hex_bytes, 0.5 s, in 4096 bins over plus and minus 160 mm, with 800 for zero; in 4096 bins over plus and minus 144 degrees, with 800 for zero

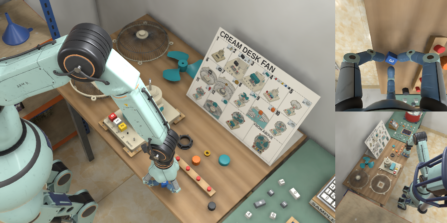R -10 1153 532, 1 100 0, 98 -1 22, 32, tips 0 -24 132, 20 12 132, -21 12 133. Base. Camera 1168, 0 81 58, 100 0 0

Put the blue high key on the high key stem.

8007FD813800800800D808008507F67CC7D880182E7E17FE800800800
